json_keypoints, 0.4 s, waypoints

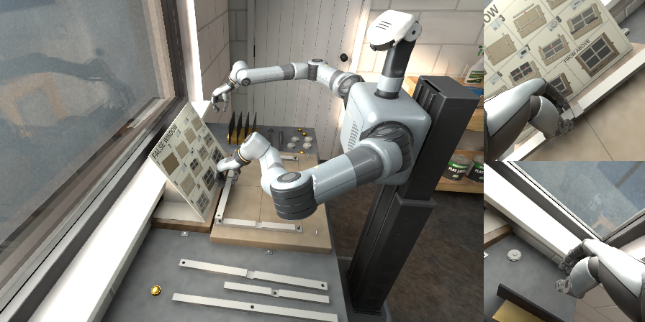R 661 -436 129, 0 1 -100, 100 -1 0, 19, tips 17 29 124, 25 64 125, 6 64 124, -13 40 67. L 548 28 38, 2 -2 -100, -100 9 -2, 18, tips 16 -27 124, 25 -62 125, 6 -61 124, -14 -60 121. Base. Camera 379 858 718, 11 -81 -57, -99 -13 -1
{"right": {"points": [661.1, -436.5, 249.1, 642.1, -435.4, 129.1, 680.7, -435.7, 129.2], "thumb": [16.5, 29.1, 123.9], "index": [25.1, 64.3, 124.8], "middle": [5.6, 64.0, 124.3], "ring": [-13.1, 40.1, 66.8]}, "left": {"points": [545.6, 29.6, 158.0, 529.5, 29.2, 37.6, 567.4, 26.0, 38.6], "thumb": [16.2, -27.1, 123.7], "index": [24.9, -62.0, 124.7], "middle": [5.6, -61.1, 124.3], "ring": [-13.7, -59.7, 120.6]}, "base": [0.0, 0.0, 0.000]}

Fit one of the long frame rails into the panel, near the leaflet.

{"right": {"points": [661.0, -436.6, 249.1, 642.3, -435.5, 129.1, 680.4, -435.8, 129.2], "thumb": [16.5, 29.2, 123.9], "index": [24.9, 63.5, 124.3], "middle": [5.6, 63.6, 124.0], "ring": [-13.1, 39.9, 67.0]}, "left": {"points": [546.0, 30.5, 150.0, 537.2, 28.0, 29.8, 560.6, 26.2, 30.4], "thumb": [18.7, -59.0, 111.7], "index": [23.8, -44.6, 118.2], "middle": [5.6, -53.8, 121.0], "ring": [-13.7, -54.4, 118.6]}}
